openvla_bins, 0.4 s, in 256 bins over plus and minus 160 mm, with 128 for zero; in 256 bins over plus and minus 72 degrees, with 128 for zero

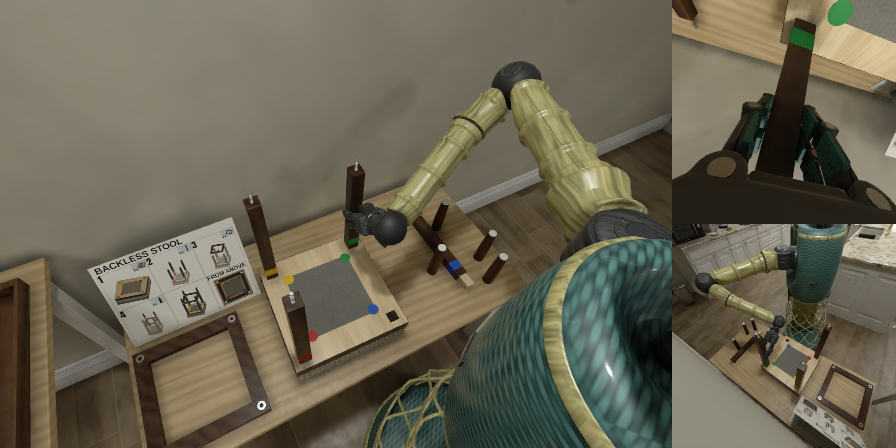R 59 -25 1123, -32 -15 94, -91 33 -26, 38. Base. Camera 1181, 1 -60 -80

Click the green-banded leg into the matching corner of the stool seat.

128 129 130 128 128 128 63 128 128 128
